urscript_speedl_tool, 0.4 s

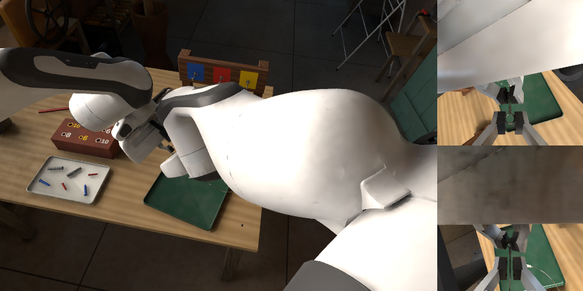R -73 594 422, -60 74 30, 58 15 80, 7. L -101 588 441, 60 76 -24, -65 29 -71, 11. Camera 822, 3 80 60, 100 -4 0

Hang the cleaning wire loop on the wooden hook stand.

speedl(in_tool([0.000, 0.000, 0.000, 0.00, 0.00, 0.00]), a=5) # right
rq_move(254) # right
speedl(in_tool([0.000, 0.000, 0.000, 0.00, 0.00, 0.00]), a=5) # left
rq_move(161) # left
